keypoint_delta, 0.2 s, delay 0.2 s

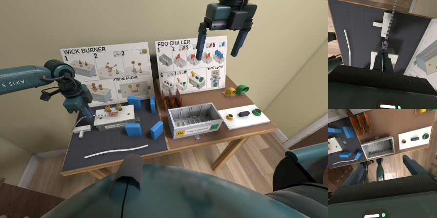R 166 180 395, 0 100 -1, 98 0 21, 110. L -322 425 352, 0 100 -1, -14 1 99, 5. Base. Camera 525, 0 74 67, 100 0 0

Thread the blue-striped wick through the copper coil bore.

L518499502500500496500500505
